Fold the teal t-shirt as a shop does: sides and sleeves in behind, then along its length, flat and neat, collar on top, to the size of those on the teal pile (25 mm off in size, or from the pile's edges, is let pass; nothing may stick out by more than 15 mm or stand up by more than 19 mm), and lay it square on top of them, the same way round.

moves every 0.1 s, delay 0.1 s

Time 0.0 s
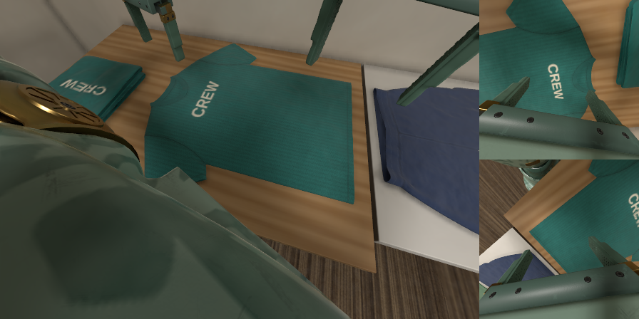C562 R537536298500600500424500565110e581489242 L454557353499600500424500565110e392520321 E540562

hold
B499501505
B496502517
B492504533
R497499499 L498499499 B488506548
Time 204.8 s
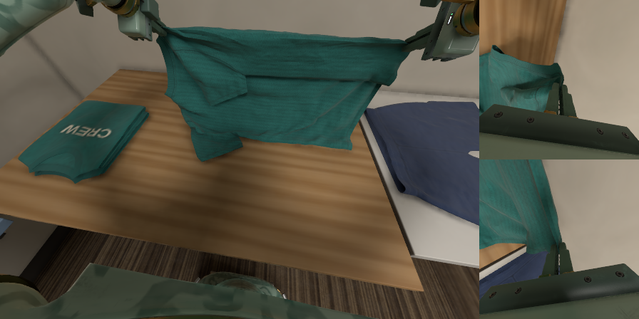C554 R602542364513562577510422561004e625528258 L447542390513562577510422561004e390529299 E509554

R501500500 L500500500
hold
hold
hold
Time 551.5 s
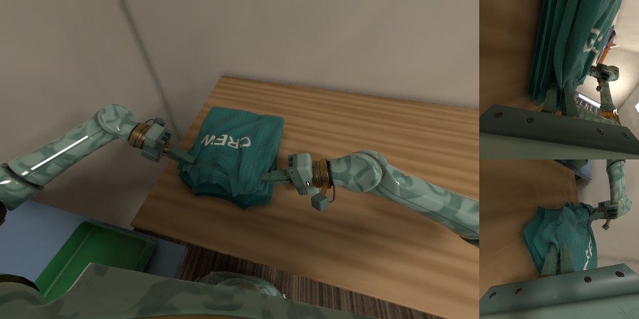C554 R516602306417551520451414517007e620573252 L464602319583551476550414491010e378573272 E509554

R503499499 L499500500
R503499499
R503500498
R503500498
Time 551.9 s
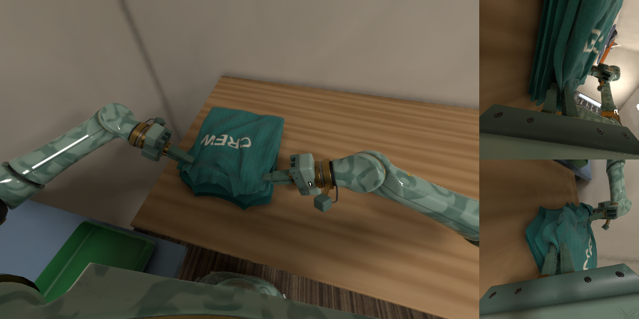C554 R517601305417551520451414517007e620572251 L464602319582551476551414491010e378573273 E509554

R503500498
R503499498500499501500
R503499499 L499499499500500499500
R504500499
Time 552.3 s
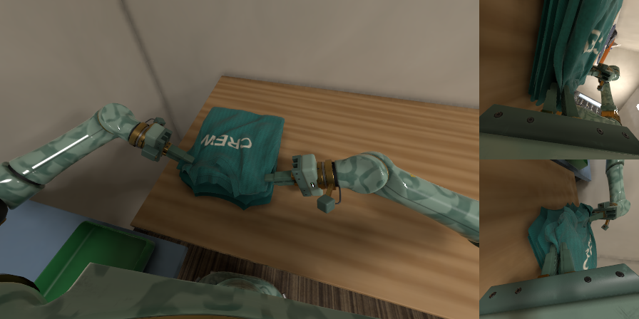C554 R518601305416551519452414516007e621572250 L464602319582551476551414491010e378573273 E509554

hold
R503500498
R504499498
R504499498
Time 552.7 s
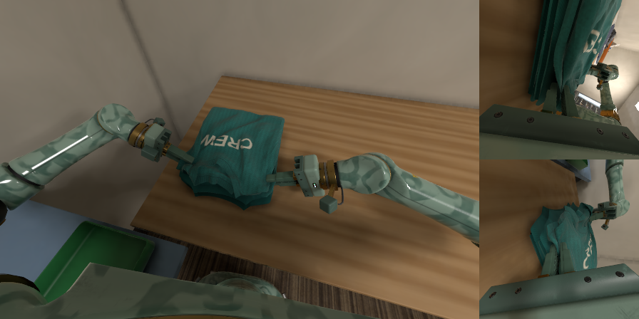C554 R520602304416551519452414516007e622572249 L464602319583551476550414491010e378573273 E509554

R503499499 L499500499
R502499499501500500497
L499499500
R501500499500500500500
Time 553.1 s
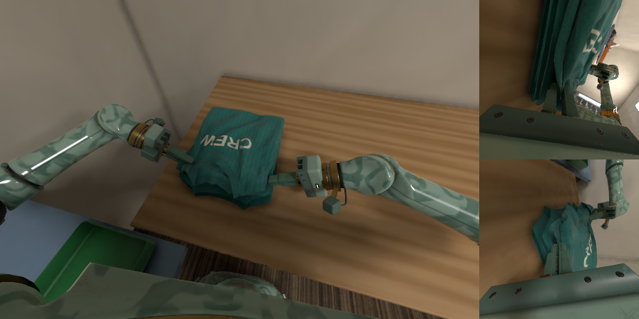C554 R521601304416550520452414516002e623571248 L464602319583551476550414491010e378573272 E509554

hold
L500500499
R500499500500500500509
hold
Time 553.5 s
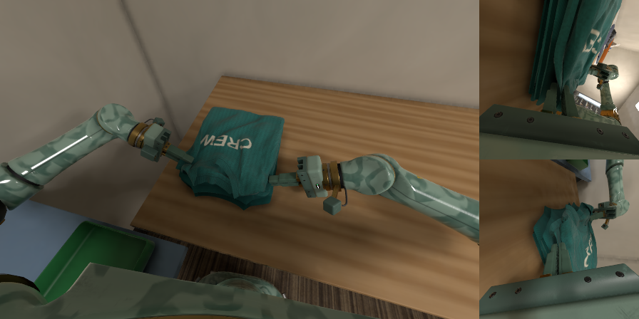C554 R521601304416550519452414516002e623571247 L464602319583551476550414491010e378573272 E509554

hold
R500500499500500500510 L500499500500500500497
R500500499500500500504 L499499499
L499499499501500500504
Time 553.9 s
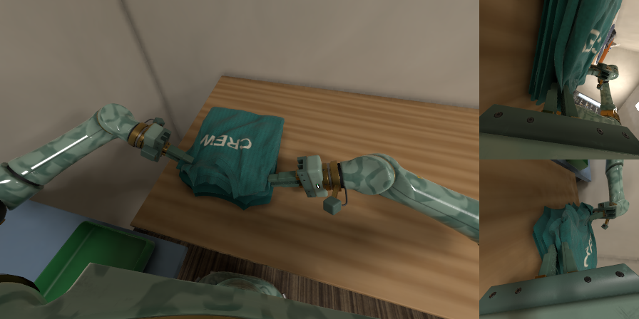C554 R521601304416550519452414516013e623571247 L464602319583551476550414491008e378573273 E509554

R500500500500501500504
hold
L500500499500499500497
hold
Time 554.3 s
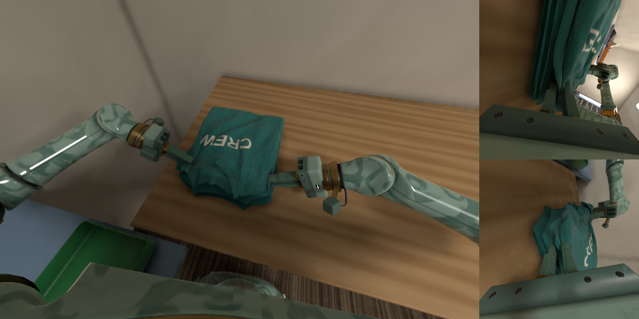C554 R521602304416550520452414516013e623571247 L464602319583551476550414490013e377573272 E509554

hold
R500499499500500500508 L500499500500501500509
hold
L499499500
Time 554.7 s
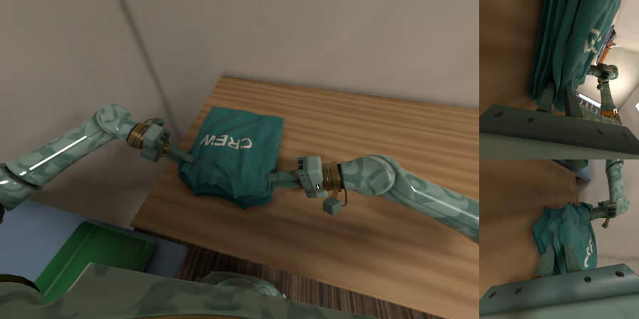C554 R521601304416550520452414516021e623571247 L464601319583551476550414490020e377573272 E509554

hold
hold
R501499500 L498499500
R503499499 L495499501
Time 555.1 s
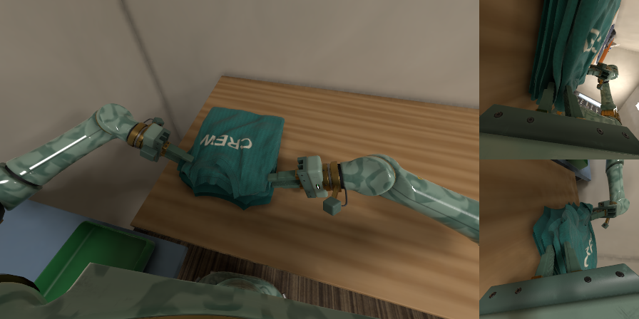C554 R521601304416550520452414516021e623571247 L463601319583551476550414490020e377573272 E509554

R504499499 L492498501
R505498498 L491498501
R506498498 L489498502
R507498497 L488498503500500499503
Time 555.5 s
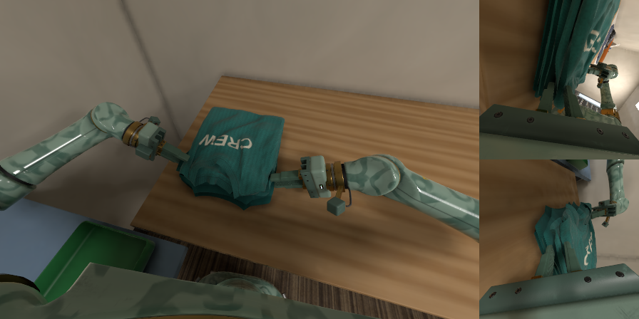C554 R523601303416550520452414516021e624570246 L460601320583551476550414490020e376572272 E509554

R508498497 L488497503
R508497497 L488497503
R509496498 L487496503500500501500
R511495498500500499500 L487495504
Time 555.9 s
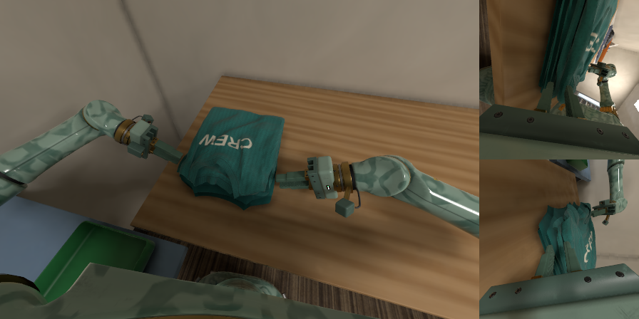C554 R526600302416550520452414516021e625568243 L455600321583550476549414490023e375570271 E509554

R513494497500499498500 L486494504500500502500
R514493498499499498500 L485492505501500502500
R512491499499500497500 L487491505501500503500
R509490500499500497500 L491491505501500503497
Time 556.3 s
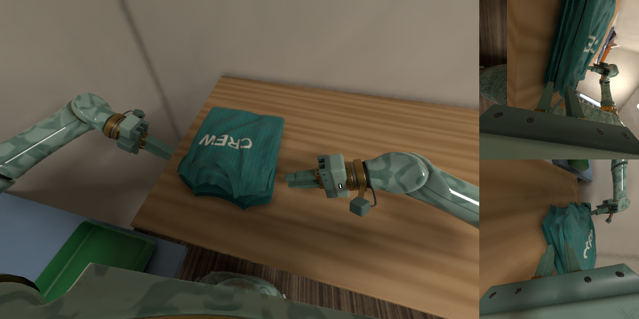C554 R532597302417553519450415517021e628565241 L448597324582552477552415490023e373566271 E509554

R505491502499500496500 L496491504501500504500
R503492503499500496500 L499491503501500504500
R501491503499500495500 L501491503501500505500
R500490503499500495497 L502490503502500505500
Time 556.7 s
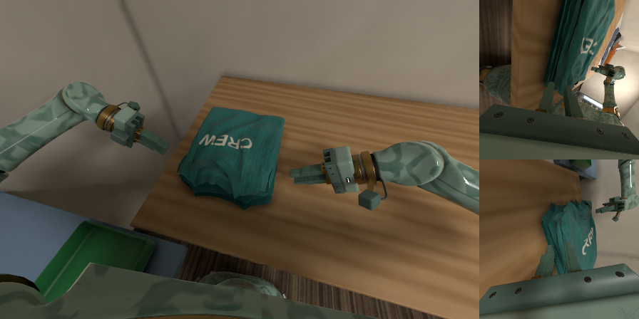C554 R534594303421558518445419518021e629562241 L447593325579558478557418489020e373564272 E509554

R500490504499499494500 L502491503502501506500
R500490504499499493500 L502491504502500507497
R499491505499500493500 L503490504502500507500
R499490505499500492500 L504489504502501507497
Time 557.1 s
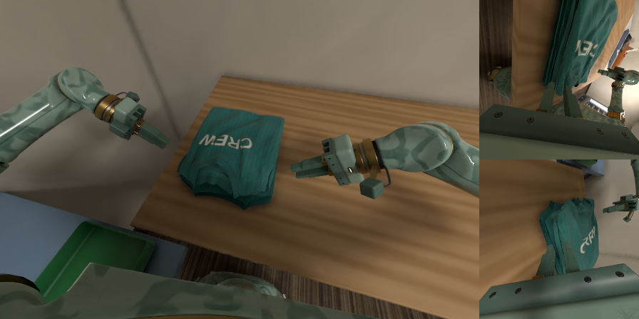C554 R534589304426565517437424519018e628559246 L448589327573565479564424486017e373562275 E509554

R499490506498500491500 L504490504503501508500
R498490507498500491497 L505490505503500509500
R497489508498499490500 L506489505503500510500
R496489508498499489495 L507489505503500510497
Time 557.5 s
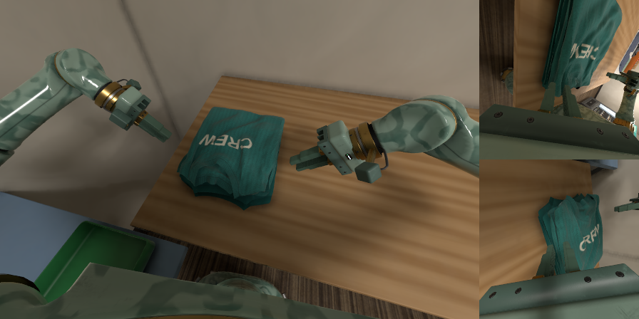C554 R533585307435575515428434521015e626556254 L450585329564575481573434483015e376560280 E509554

R495489508498500489500 L508489505504500511500
R495489508499500488500 L509489504504500511500
R494488509499500487500 L510488505504500512500
R493488510498500487500 L511489505504500512500
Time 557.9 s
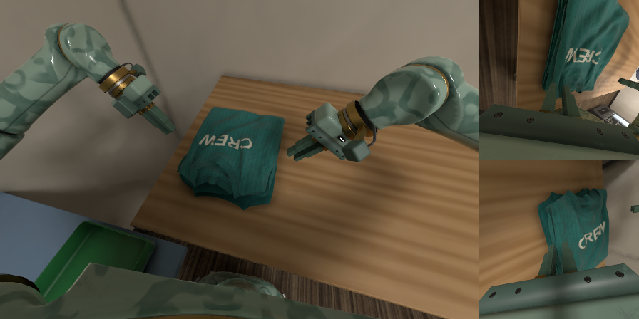C554 R532581311449585512418448522013e620549265 L453581332551585486582447479012e380556287 E509554

R492489510498500488500 L512489505504500511500
R492491508498500489503 L511490504504500510503
R493493506499500492500 L509492502503500508500
R495494504499500494495 L506495501502500506500
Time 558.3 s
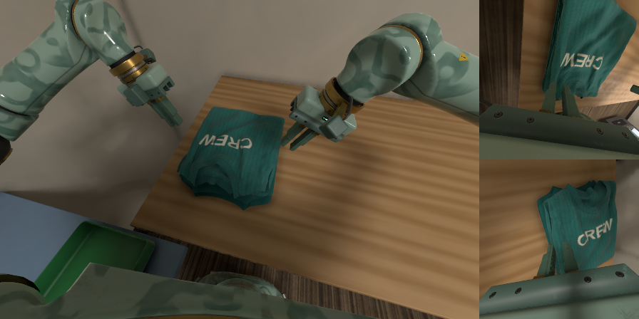C554 R528576315464593509410463524016e611540276 L458576334536593491590463477015e386552295 E509554

R497496502 L504497500501500503495
hold
hold
hold
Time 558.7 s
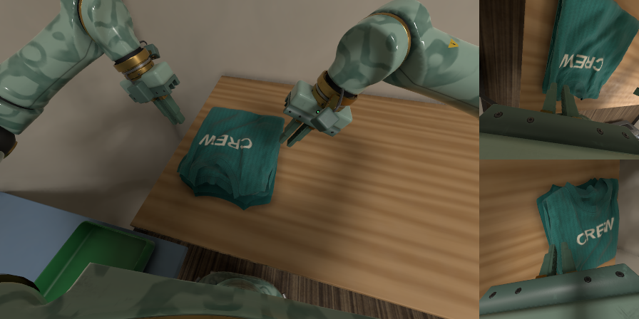C554 R527575316468594508409467524011e608537280 L460575334533594492591466477010e388550297 E509554

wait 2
R496502500500500501500 L500501498
R490504500501500503500 L501504497500501501500
R484506501501499504500 L501507495
R479508501502500506500 L502509493
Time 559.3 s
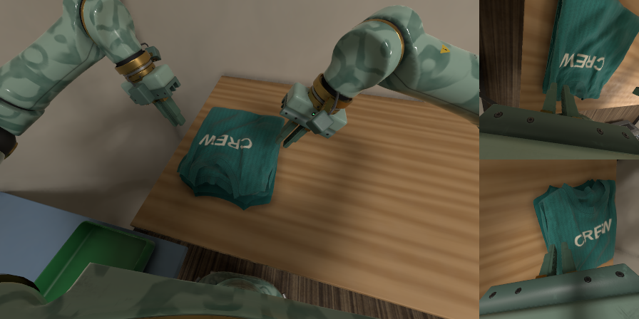C554 R524577317465593509410464524011e607538280 L460577333532594491591467476010e388550297 E509554

R475509501502500507500 L501510491
R474509501502500507500 L501511490500500501500
R474510502502500507500 L502511491
R474510501502500507500 L502512491500500501500
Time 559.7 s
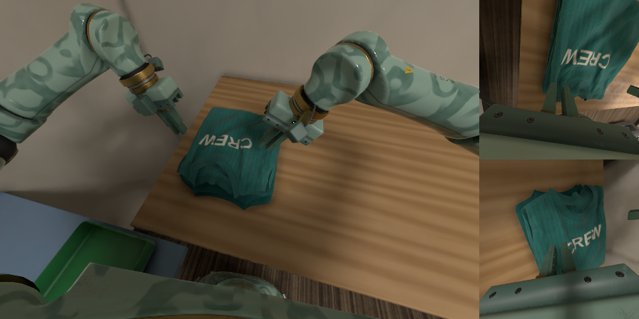C554 R514581318457589511413455522011e603544283 L460581330531595492592468476010e387553295 E509554

R474510501502500508500 L502511491
R474509501502500508500 L502511491500500501500
R474509501502500507500 L502511491
R475509502502500507500 L502511491500500501500
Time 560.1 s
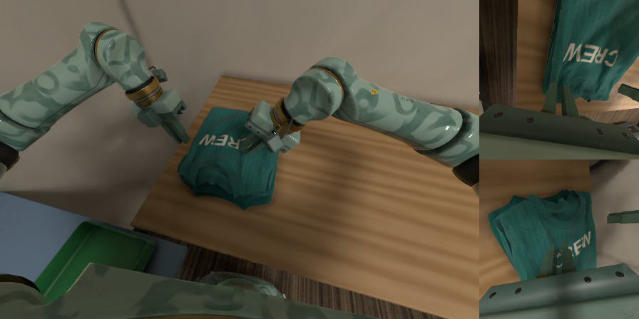C554 R503585319447584514419445521011e598552285 L461586326530595492592469476010e386555294 E509554

R475510501502500507500 L502511491501500501500
R477509501502500507500 L502510492
R483506501501500505500 L501507493
R488504500501500503500 L501505496
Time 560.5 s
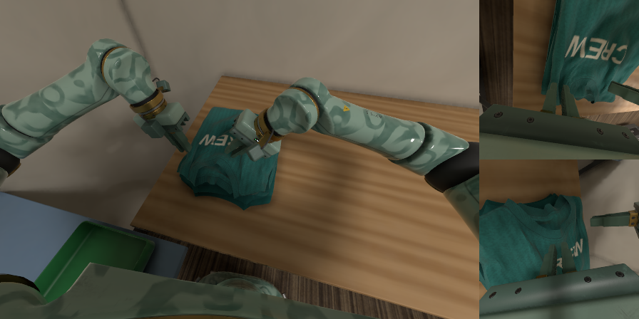C554 R492590320439578516424437519011e592559286 L462591323529595492592470476010e386558293 E509554

R494502500501500502500
hold
L500499499
hold
hold
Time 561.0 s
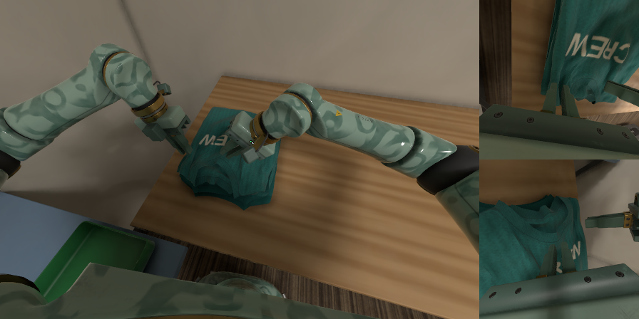C554 R490590320438576516426436519011e591561286 L462592322529595492592470476010e385558292 E509554

L500501499
L500503499500500501500
L500504500
L500504500
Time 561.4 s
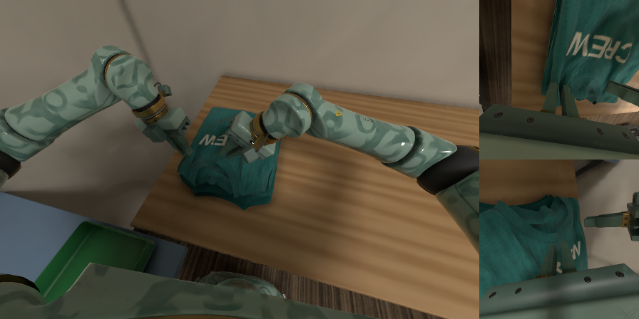C554 R490590320438576516426436519011e591561286 L462593322528596492592471475010e385559292 E509554

L500505499
L500505499
L500506500
L500506500
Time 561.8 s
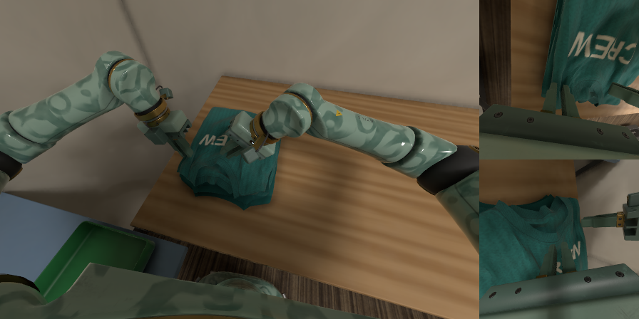C554 R490590320438576516426436519011e591561286 L462595322528596492592471475010e386559292 E509554

L500505499
L500505499
L500505499
L500505500
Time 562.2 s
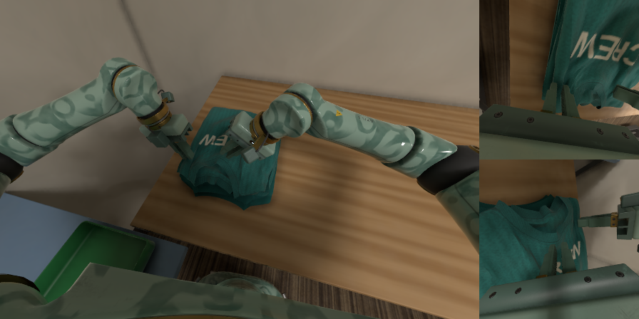C554 R490590320438576516426436519011e591561286 L462598322528596492592471475010e385560291 E509554

L500506500
L500506499
L500505499
L500505499
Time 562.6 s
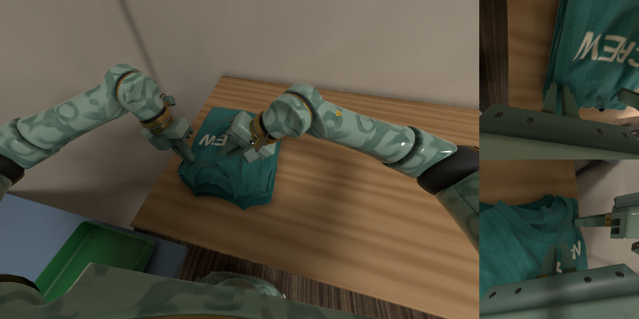C554 R490590320438576516426436519011e591561286 L462601322528596492592471475010e385562290 E509554

L500505500
L500505500
L500506499
L500506499
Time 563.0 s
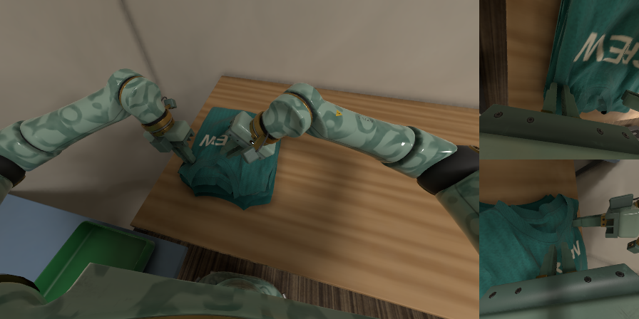C554 R490590320438576516426436519011e591561286 L462603322528596492592471475010e385563290 E509554

L500505499
L500505500
L500504500
L500503499
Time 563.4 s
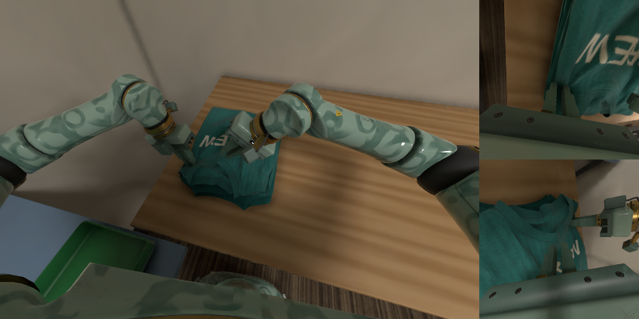C554 R490590320438576516426436519011e591561286 L462605322528596492592471475010e385564289 E509554

L500502499
hold
hold
R499502500
R498505501
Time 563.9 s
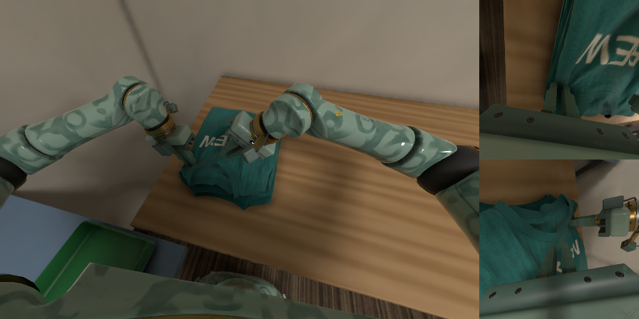C554 R490590320438576516426436519011e591561286 L462606322528596492592471475010e385564289 E509554

R497509502
R498511503
R499512503500501500500
R500512502
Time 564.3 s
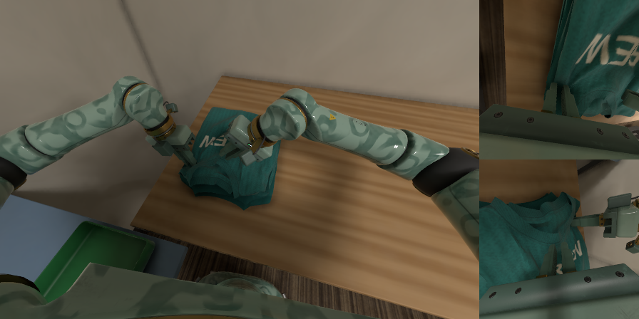C554 R489594321438577516426436519011e590563286 L462606322528596492592471475010e385564289 E509554

R502512501
R505511500
R508509498
R511507495
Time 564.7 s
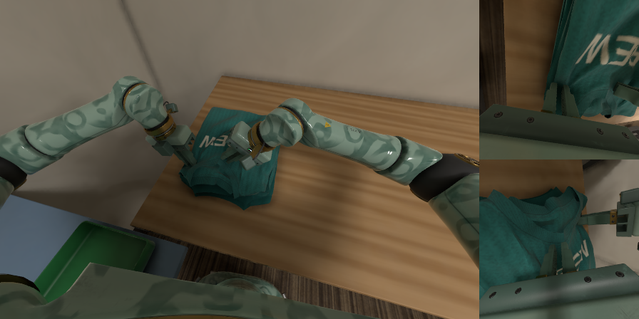C554 R490599321438577517426436519011e590566285 L462606322528596492592471475010e385564289 E509554

R512504494
R512502494
R513501494
R513500493
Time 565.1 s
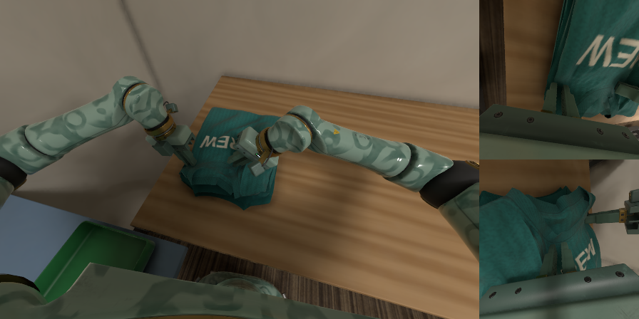C554 R495601319438576517426435519010e595567282 L462606322528596492592471475010e385564289 E509554

R513500493
R513500494
R513501493
R514501493e511503490
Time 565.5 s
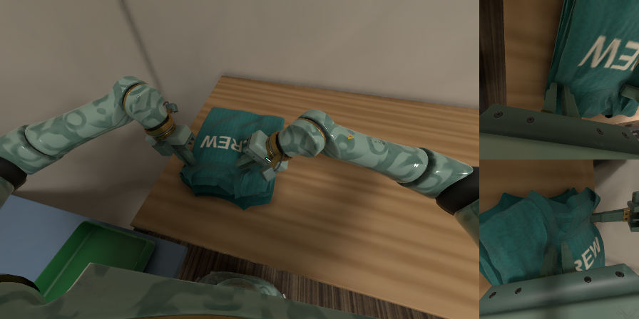C554 R500602317438576517426435519010e600566278 L462606322528596492592471475010e385564289 E509554

R514500493
R514500493
R513500492
R513500493
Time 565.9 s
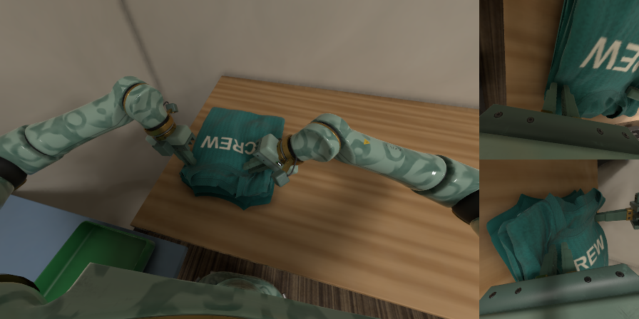C554 R506602314438576517426435519010e605567274 L462606322528596492592471475010e385564289 E509554

R514500493
R514500493
R514499492
R514498493
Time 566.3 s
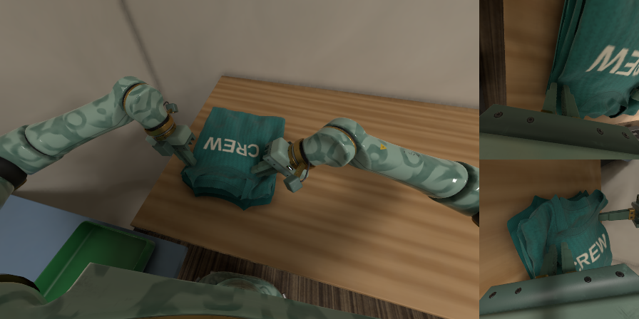C554 R512602311438576517426435519010e610566270 L462606322528596492592471475010e385564289 E509554

R512496494
R510494495
R509492496
R509490497
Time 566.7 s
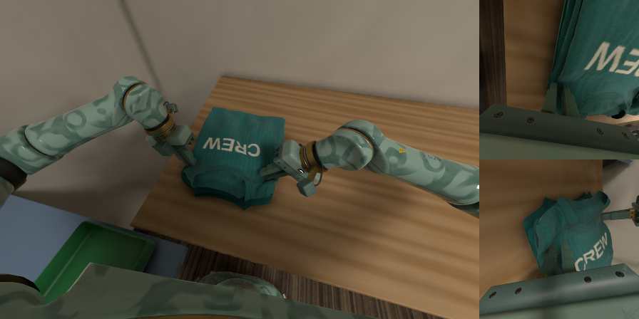C554 R517600308438576517426435519010e615565266 L462606322528596492592471475010e385564289 E509554

R508488498
R506487498
R505486498
R504486499
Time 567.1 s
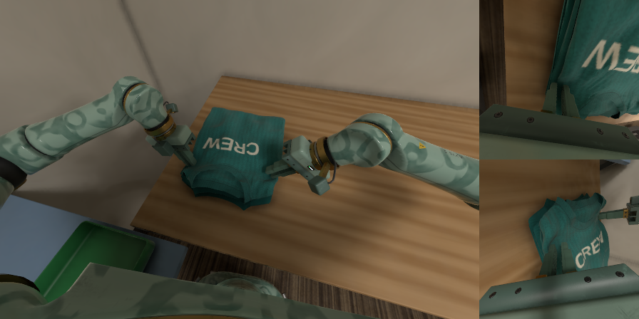C554 R520595307438576517426436519011e617562264 L462606322528596492592471475010e385564289 E509554

R503489499
R502492500
R501495500
R500498500
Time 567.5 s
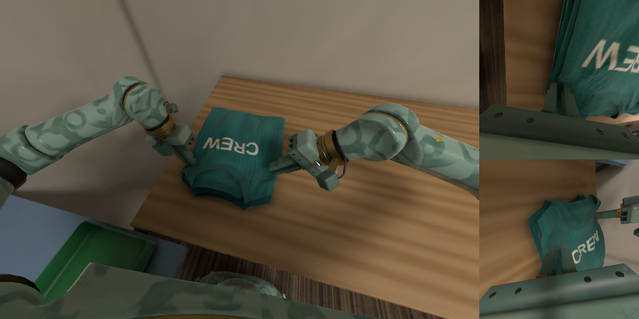C554 R522591307438576517426436519011e618559264 L462606322528596492592471475010e385564289 E509554

hold
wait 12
R501498499500500499500 L499499500500499500500
R501497499 L498497500
R501496500499500498500 L498496500
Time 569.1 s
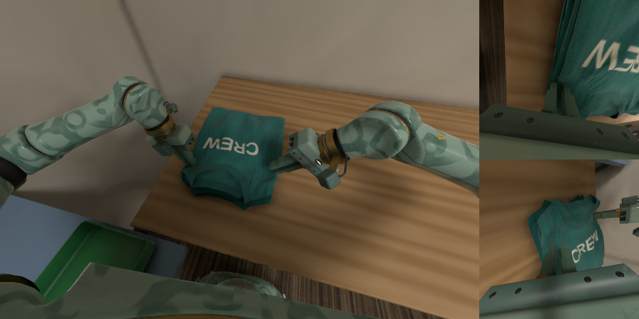C554 R522590307438577517426436519011e618559264 L462606322528596492593471476010e385564289 E509554

R502494500499500498500 L498493500
R503493500499500497500 L497491501500500499500
R504491501499500496500 L497488501
R504489502499499495500 L496484502
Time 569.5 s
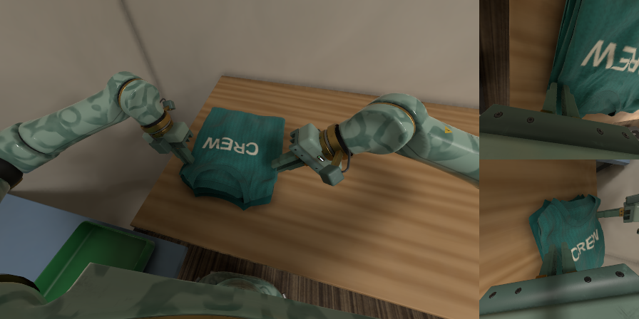C554 R523588307440579516424438520011e618556265 L461603322529596492593470476010e384563289 E509554

R504488502499499495500 L496481502
R505488503499500495500 L496479503
R505488504499500495500 L496478503
R505488504498500495500 L496479504
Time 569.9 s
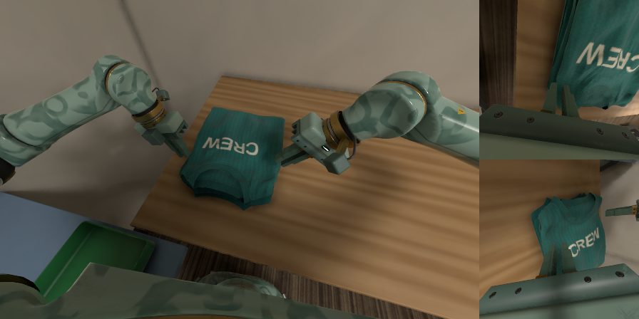C554 R525583308446583514419444521011e617551269 L459596323529595493592470476010e384559290 E509554

R505489503498500495500 L497481506
R504490503499500495500 L498482508
R504490504499500495500 L500482511
R505490504499500495500 L501482514
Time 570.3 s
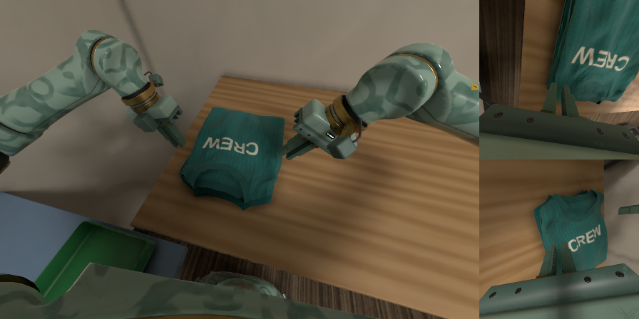C554 R527579310452587512416451522011e615546272 L458587326529595493592470476010e384555292 E509554

R505491504499500496500 L503483517
R505492504499500496500 L504483519
R505492504499500495500 L505484521500500501500
R505492504499500495500 L506484523
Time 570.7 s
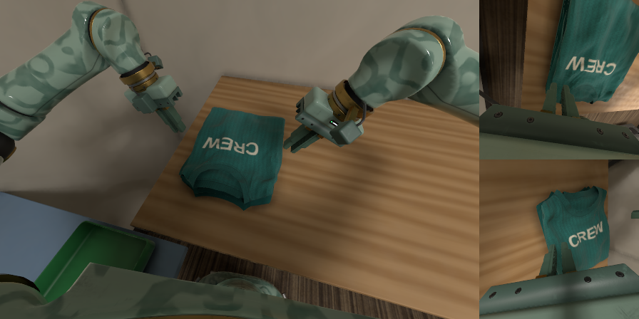C554 R529575312458590510413457523011e614541274 L459580333529595492592470476010e388551297 E509554

R504493504499500496500 L507485525
R504493504499500496500 L507486525
R504495503499500496500 L507488522501500500500
R504496503500500497500 L506490519
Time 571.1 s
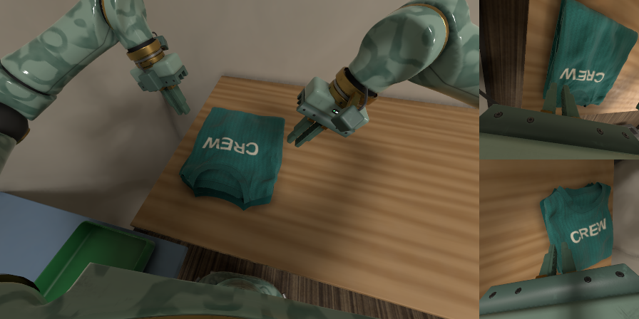C554 R531572314464593509410463523011e612537276 L462574344528596492593471476010e395545303 E509554

R502497502500500498500 L504492514
R502497501 L503495510
L501497505
hold
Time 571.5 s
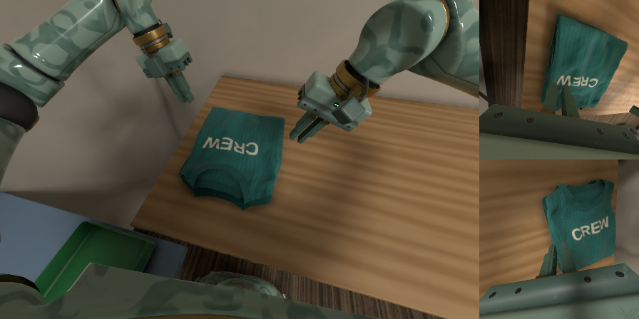C554 R532570315467594508409466524011e611535276 L464571351528596492593471476010e400542306 E509554

hold
hold
L504501501501500501500
L508504504502500503503
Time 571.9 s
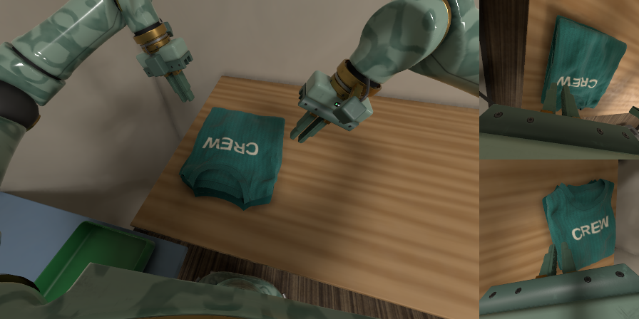C554 R532570315467594508409466524011e611535276 L464570351528596493593471476010e401542306 E509554

L512507506503500505500
L516510507504499506503e517504508
L518512508505499507500
L518513508505500507503
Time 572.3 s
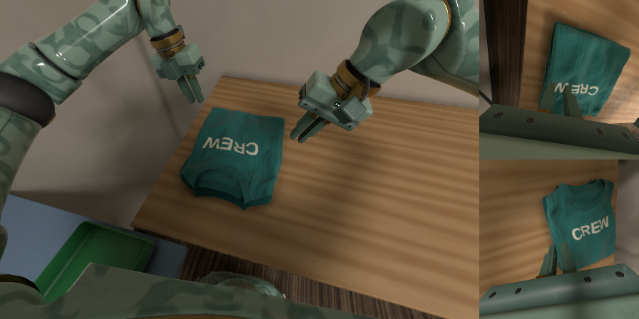C554 R532570315467594508409466524011e611535276 L470574354520598498595480476017e406542309 E509554

L517514507505500507500
L516515505505499507503
L516516505506499507500
L515516505505500507500
